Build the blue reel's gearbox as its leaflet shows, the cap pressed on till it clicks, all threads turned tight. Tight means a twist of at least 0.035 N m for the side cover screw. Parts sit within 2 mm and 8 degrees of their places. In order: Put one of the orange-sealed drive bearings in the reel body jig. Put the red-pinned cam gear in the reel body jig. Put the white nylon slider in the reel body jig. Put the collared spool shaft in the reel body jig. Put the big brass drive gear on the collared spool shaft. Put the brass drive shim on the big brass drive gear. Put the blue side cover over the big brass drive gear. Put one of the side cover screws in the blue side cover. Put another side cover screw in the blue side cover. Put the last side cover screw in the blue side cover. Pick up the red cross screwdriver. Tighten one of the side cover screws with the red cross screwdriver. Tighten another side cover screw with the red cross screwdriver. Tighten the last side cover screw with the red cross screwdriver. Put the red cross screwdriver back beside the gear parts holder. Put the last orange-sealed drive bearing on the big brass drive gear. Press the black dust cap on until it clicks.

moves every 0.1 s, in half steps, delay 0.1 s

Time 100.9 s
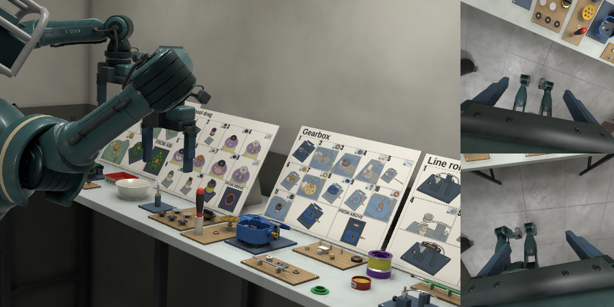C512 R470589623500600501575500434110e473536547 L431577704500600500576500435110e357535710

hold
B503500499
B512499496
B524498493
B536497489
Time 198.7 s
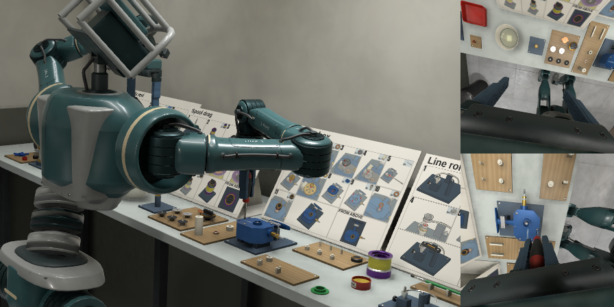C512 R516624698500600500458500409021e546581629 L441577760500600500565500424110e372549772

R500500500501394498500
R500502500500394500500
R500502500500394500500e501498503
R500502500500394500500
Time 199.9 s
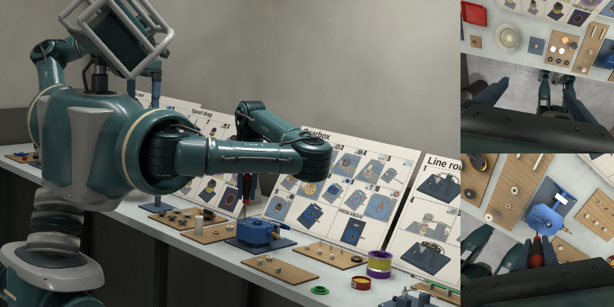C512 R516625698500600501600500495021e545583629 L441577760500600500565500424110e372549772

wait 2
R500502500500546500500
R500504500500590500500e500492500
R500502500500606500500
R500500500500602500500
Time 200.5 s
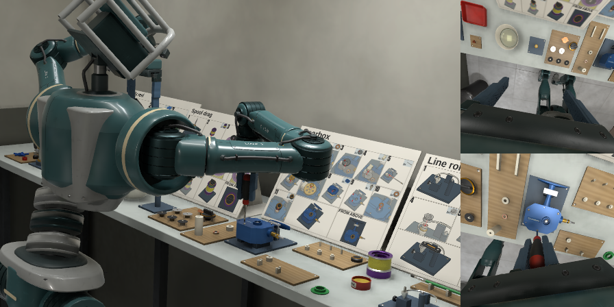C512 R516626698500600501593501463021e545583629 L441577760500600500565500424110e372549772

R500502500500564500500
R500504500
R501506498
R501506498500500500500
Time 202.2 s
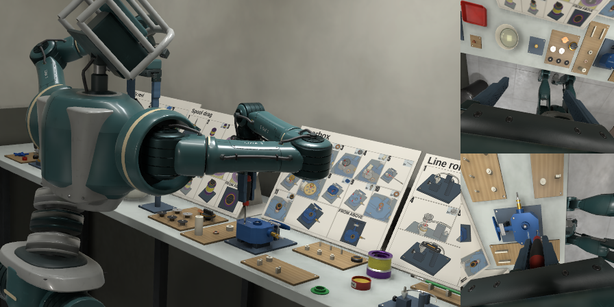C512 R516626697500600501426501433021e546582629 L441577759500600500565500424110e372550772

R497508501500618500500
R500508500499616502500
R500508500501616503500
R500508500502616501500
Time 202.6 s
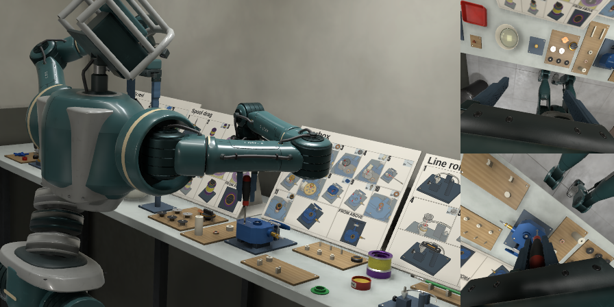C512 R515626697500600501401500513021e546582629 L441577760500600500565500424110e372550772

R500508500500618500500
R500508500499618502500e502496501
R500508500499616502500e499496497
R500508500500616500500e501498498
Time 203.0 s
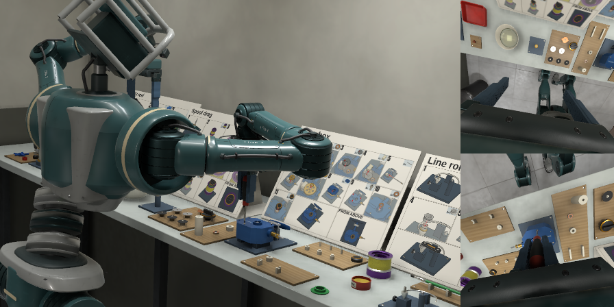C512 R515627697500600501446499584021e546582629 L441577760500600501565500424110e372549772

R500506500500610500500e501502498
R500502500500570500500
R502496501500518500500
R502496501500456500500
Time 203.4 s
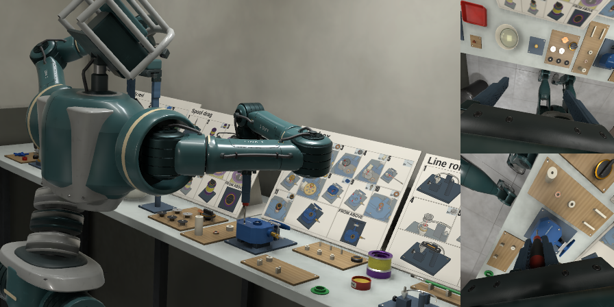C512 R515626697500600501506499600021e546581629 L441577760500600500565500424110e372549772

R500498500500408500500
R500500500500388500500
R500500500500386500500
R500500500500386500500e501498503
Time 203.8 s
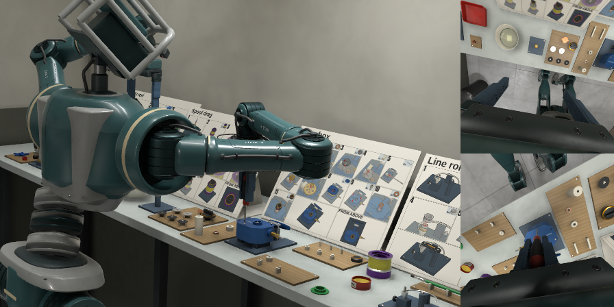C512 R516626697500600501443499582021e546582629 L441577760500600500565500424110e372549772

R499500502501386498500
R499498502501386498500
R500500500500386500500
R500500500500384500500
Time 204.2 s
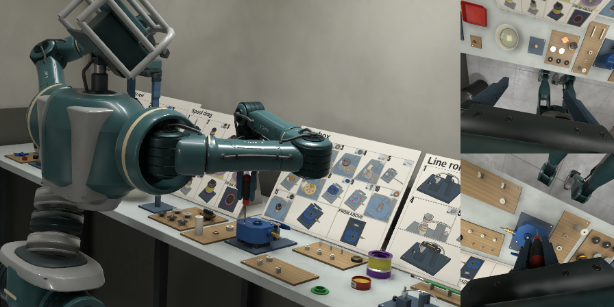C512 R515626698500600501401500511021e546582629 L441577760500600500565500424110e372549772

R500500500500386500500
R500500500501386498500
R500500500499386497500
R501500498498384499500e502494501
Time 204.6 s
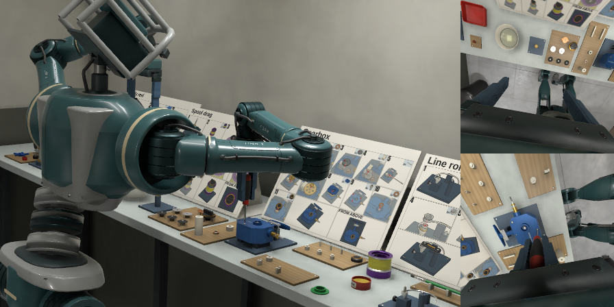C512 R516626698500600501426501432021e545583629 L441577760500600500565500424110e372549772

R500500500500384500500
R500500500500386500500
R500498500500384500500
R500500500498384499500
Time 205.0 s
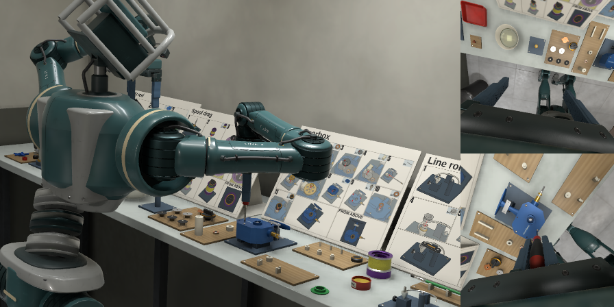C512 R515626698500600501504501400021e546583629 L441577760500600500565500424110e372550772

R500500500498386499500
R500500500500386500500
R500500500500386500500e500496500
R500500500501384498500
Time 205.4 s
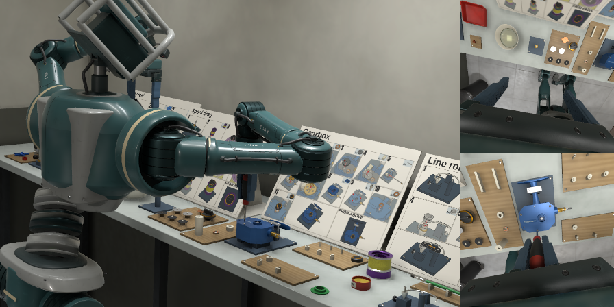C512 R516626698500600501578501438021e545584630 L441577760500600500565500424110e372550772

R500500500501392498500
R500500500500434500500
R500500500500476500500
hold
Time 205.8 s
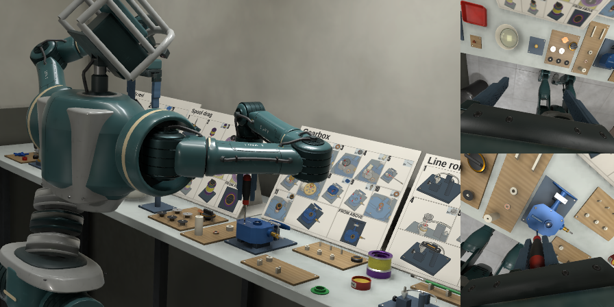C512 R516626698500600501600500495021e545584629 L441577760500600500565500424110e372550772

hold
R499506497
R499510497497508501500
R499508497499546502500
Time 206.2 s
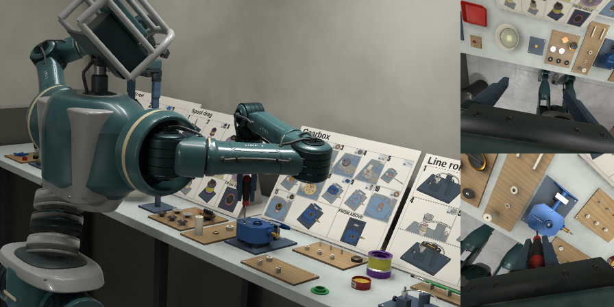C512 R515627697500600501600500495021e545584629 L441577760500600500565500424110e372550772

R499506497499590502500
R499506497499612502500
R499506497497616501500
R498506499497616501500
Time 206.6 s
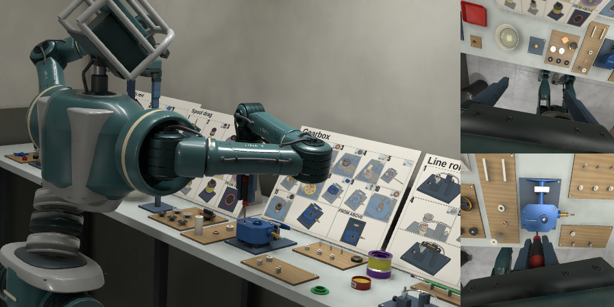C512 R515627697500600502576501435021e546584629 L441577760500600500565500424110e372550772

R501506498499616502500
R501506498499616502500e500494500
R501506498499616502500
R501506498497616501500
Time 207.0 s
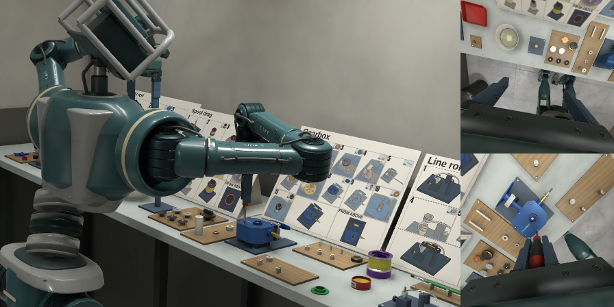C512 R515627697500600501501501400021e546584629 L441578760500600500565500424110e372550772

R499506497498616499500
R499506497498618499500
R499506497497616501500
R501506498499616502500
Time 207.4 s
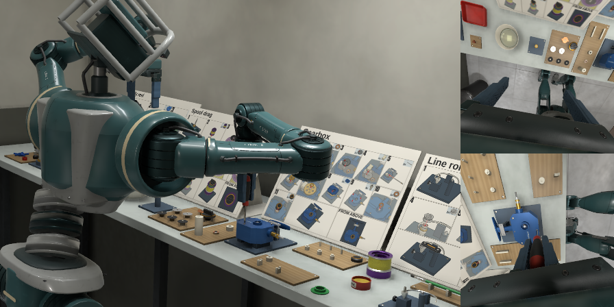C512 R515627697500600501425501434021e546583629 L441577760500600500565500424110e372550772

R501506498499616502500
R501506498497616501500
R501506498497616501500
R499506497498616499500
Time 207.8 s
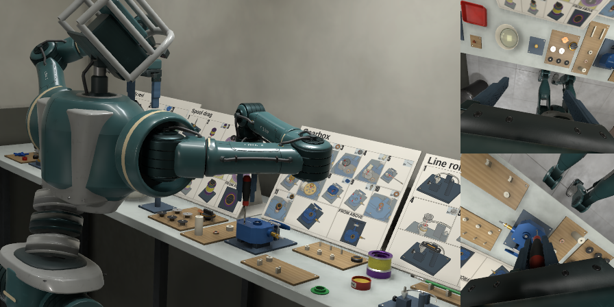C512 R515627697500600501401499514021e546583629 L441577760500600500565500424110e372550772

R499506497498616499500
R501506498497616501500
R501506498499618502500
R501506498498618499500e502492501
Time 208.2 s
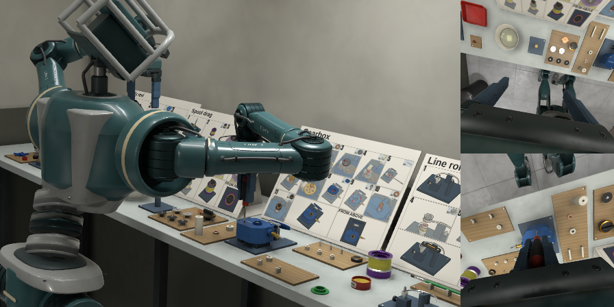C512 R515627697500600501446499584021e546583629 L441577760500600500565500424110e372550772

R501506498498608499500
R500500500497568501500
R502496501499518502500
R501494503500458500500
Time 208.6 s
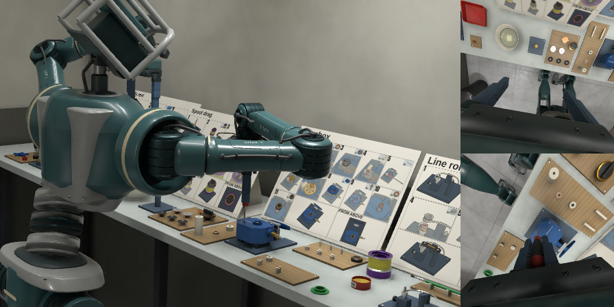C512 R515627697500600500504500600021e546582629 L441578760500600500565500424110e372550772

R500496500501410498500
R500498500500390500500
R500500500500386500500
R500500500500386500500
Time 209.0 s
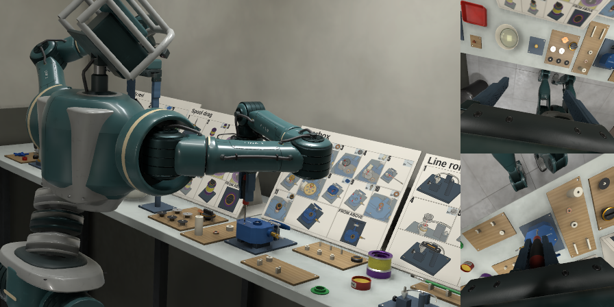C512 R515626697500600500443499582021e546582629 L441577760500600500565500424110e372550772

R500500500501386498500
R500500500500386500500
R500500500500386500500e500496500
R500500500500386500500
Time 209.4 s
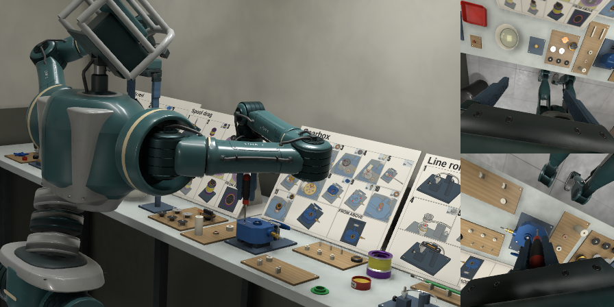C512 R515626697500600500401500510021e545583630 L441577760500600500565500424110e372550772

R500500500500386500500
R500500500500386500500
R500500500500384500500
R500500500500384500500
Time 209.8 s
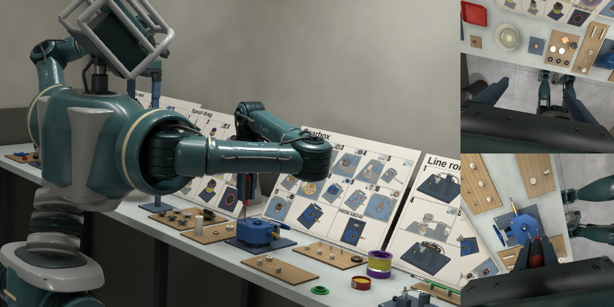C512 R515626697500600501427500432021e545583630 L441577760500600500565500424110e372550772

R500500500500386500500
R500500500500386500500
R500500500500386500500e500496500
R500500500500386500500
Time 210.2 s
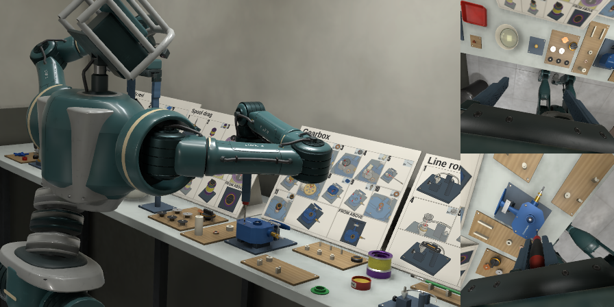C512 R515626697500600501504501400021e545584630 L441577760500600500565500424110e372550772

R500498500500386500500
R500500500500384500500
R500500500500384500500
R500500500500386500500
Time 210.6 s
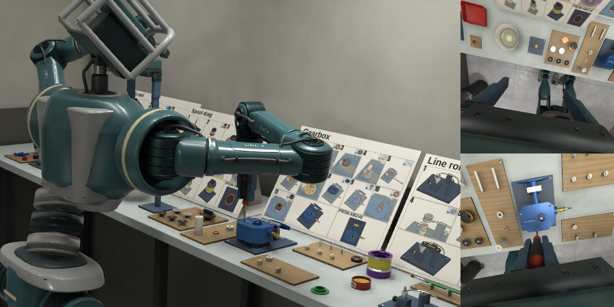C512 R515626697500600501579501438021e545584630 L441577760500600500565500424110e372550772

R500500500500394500500
R500500500500432500500
hold
hold
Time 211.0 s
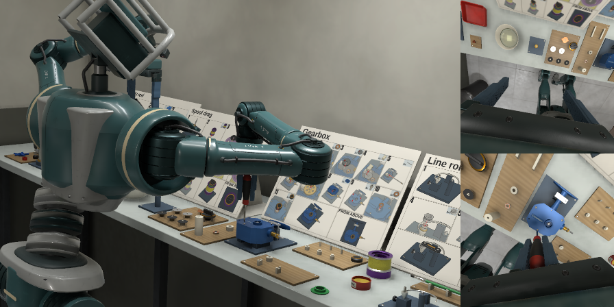C512 R515626697499600501600501495021e545585630 L441577760500600500565500424110e372550772

R500500500501500498500
hold
R500500500500500500500
hold
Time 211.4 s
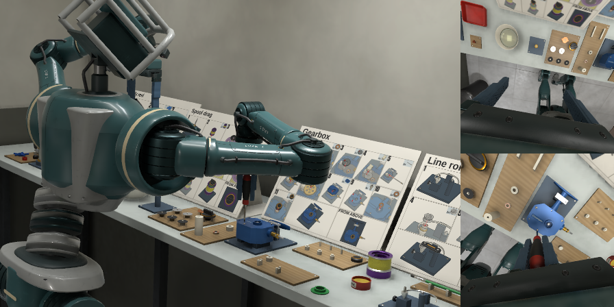C512 R515626698500600501600500495021e545585630 L441577760500600500565500424110e372550772

R501506498
R501512498500508500500
R501508498500548500500
R500506500500592500500e500496500
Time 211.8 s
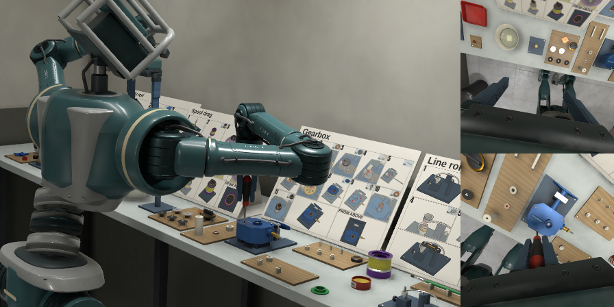C512 R515627697500600501599500489021e545585629 L441577759500600500565500424110e372550772

R500506500499614502500
R501506498499618502500
R501506498500618500500
R501506498498618499500
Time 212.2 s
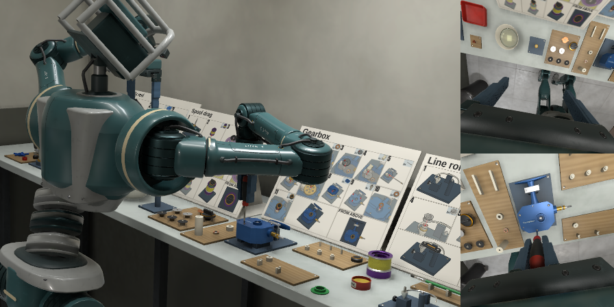C512 R515627697499600501559501419021e546585629 L441577760500600500565500424110e372550772

R501506498497618501500
R501506498497618501500
R501506498498618499500
R501506498498618499500e501494498
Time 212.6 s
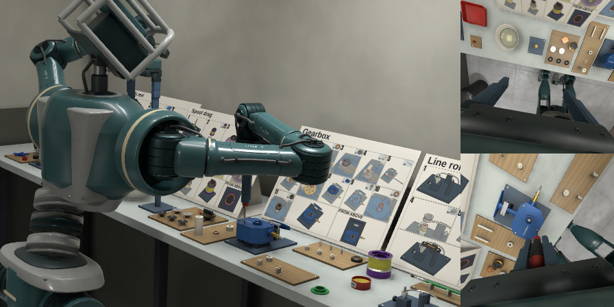C512 R515627697499600501476501403021e545585629 L441577760500600500565500424110e372550772

R501506498498620499500
R501506498500620500500
R501506498498618499500
R500506500497618501500
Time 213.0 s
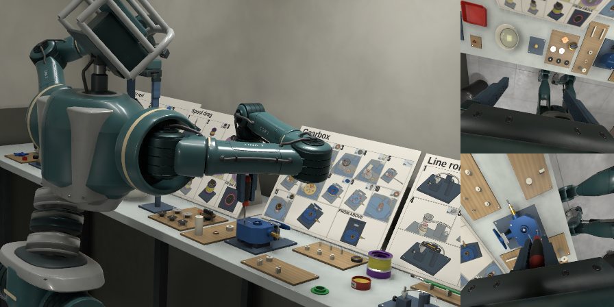C512 R515627697500600501410500456021e546584629 L441577760500600500565500424110e372549772

R500506500497618501500
R501506498500618500500
R501506498500618500500
R501506498498618499500
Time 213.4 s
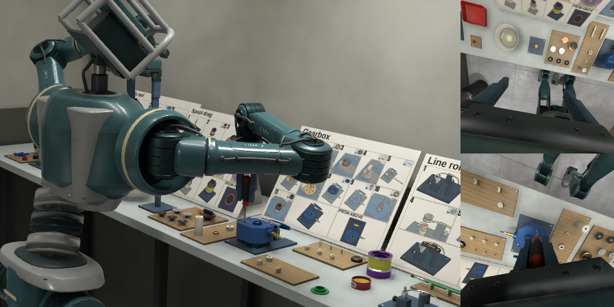C512 R515627697499600501409499541021e546584629 L441577760500600500565500424110e372550772

R501506498498618499500e500494500
R501506498498618499500
R501506498497620501500
R501504498497612501500
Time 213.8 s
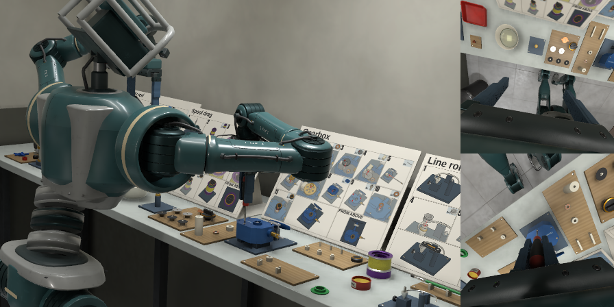C512 R515627697500600501473499596021e546583629 L441577759500600500565500424110e372549773

R500500500497570501500
R502494501498516499500
R502494501500456500500
R500496500500408500500
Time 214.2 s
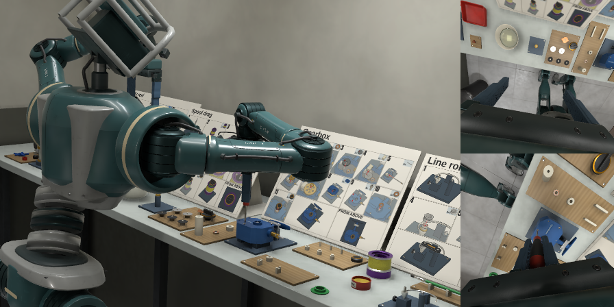C512 R516626697500600500508500600021e545583630 L441577760500600500565500424110e372549773

R500500500500388500500
R499500502502384501500
R500500500502384501500
R500500500500384500500
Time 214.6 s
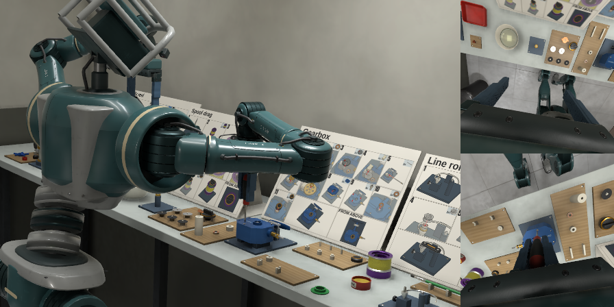C512 R516626698499600500432499573021e545584630 L441577760500600500565500424110e372549772

R500500500501384498500
R500500500500384500500
R500498500500382500500
R500498500500382500500e502494496
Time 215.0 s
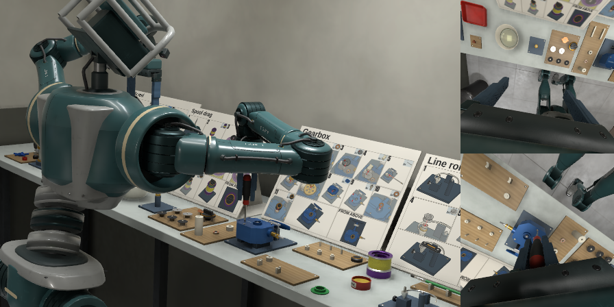C512 R516626697500600500400500495021e545584630 L441577760500600500565500424110e372549772

R500500500500382500500
R500500500500384500500
R500500500500384500500
R500500500500384500500
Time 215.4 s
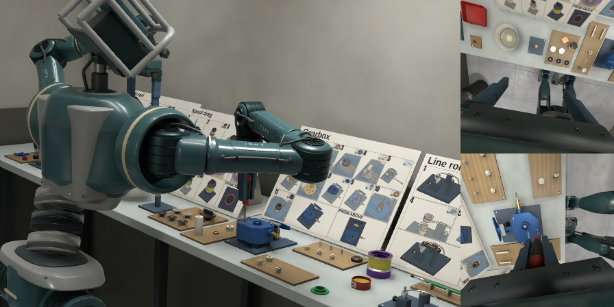C512 R516626697500600500440500420021e545584630 L441577760500600500565500424110e372549772

R500500500500382500500
R500500500500382500500
R500500500500384500500
R500500500500384500500
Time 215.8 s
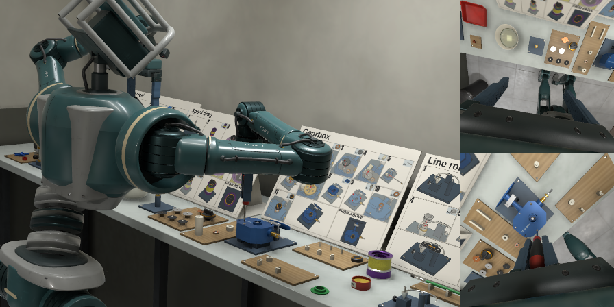C512 R516626697500600501523501403021e545585630 L441577760500600500565500424110e372549772

R500500500500384500500
R500500500500382500500
R500500500500382500500
R500500500500392500500
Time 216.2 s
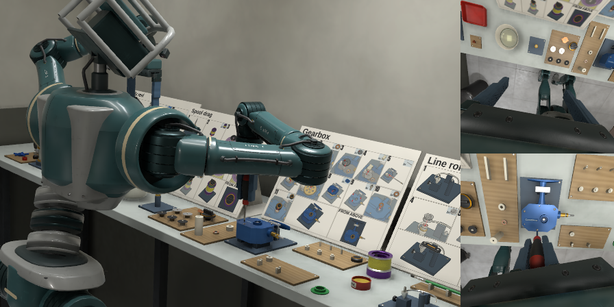C512 R516626697500600501590501456021e545585630 L441577760500600500565500424110e372549772

R500500500500432500500
hold
R500500500500496500500
hold
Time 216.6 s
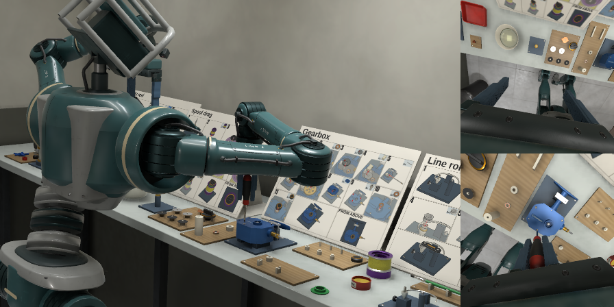C512 R516626697499600501600501495021e545586630 L441577760500600500565500424110e372549772

hold
R500506500
R500510500501508498500
R500508500501548498500
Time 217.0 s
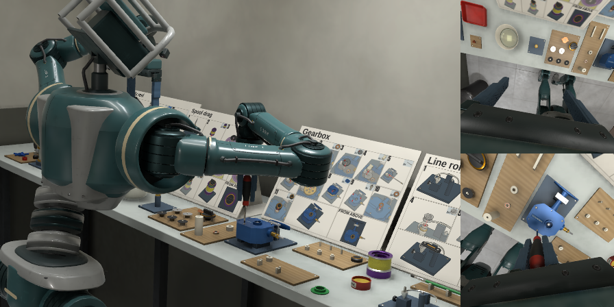C512 R516627697500600501600500495021e545586630 L441577760500600500565500424110e372549772

R500506500500590500500e502498496
R501506498499612502500
R501506498500616500500
R501506498500616500500
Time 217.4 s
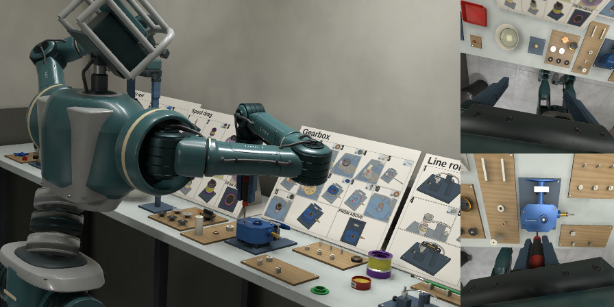C512 R516627697500600501576501435021e545586630 L441577760500600500565500424110e372550772

R501506498500616500500
R501506498500616500500
R499506497500616500500
R498506499499616502500e500496500
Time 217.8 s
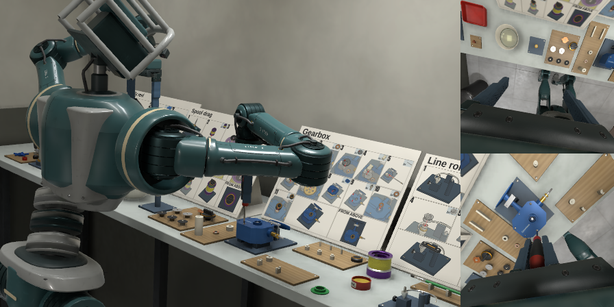C512 R515627697500600501501501400021e545586629 L441577760500600500565500424110e372549772

R500506500499618502500
R500506500499618502500
R500506500499616502500
R500506500500616500500
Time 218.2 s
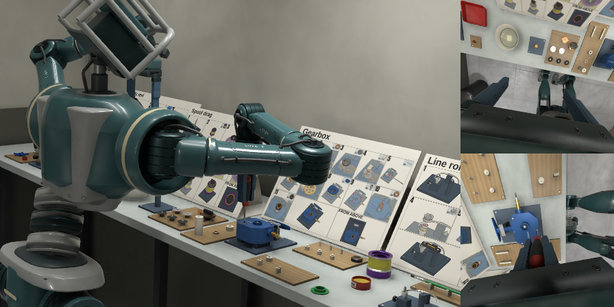C512 R515627697500600501424501435021e545585629 L441577760500600500565500424110e372549772

R500506500500616500500
R501506498500616500500
R501506498499616502500
R501506498499616502500
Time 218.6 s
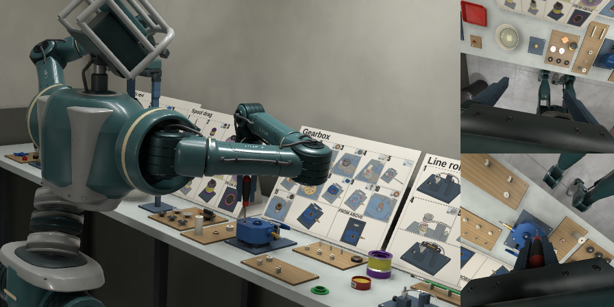C512 R515627697500600501401500515021e545585629 L441577760500600500565500424110e372549772

R501506498500616500500
R501506498498618499500e501496498
R501506498497618501500
R501506498497616501500
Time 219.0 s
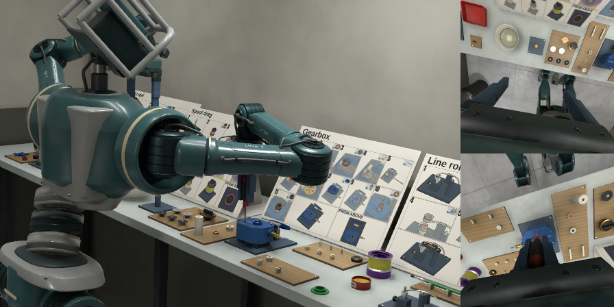C512 R516627697500600501447499585021e545585629 L441577760500600500565500424110e372549772

R501504498500608500500
R500500500500568500500
R500494500498518499500
R500494500498458499500
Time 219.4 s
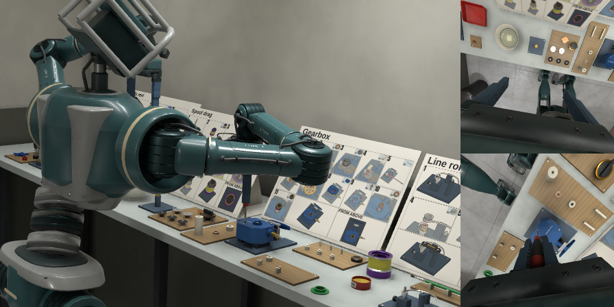C512 R516627697500600501506499600021e545585629 L441577760500600500565500424110e372549772

R500496500500410500500
R500498500500390500500
R502500501500386500500
R500500500500386500500
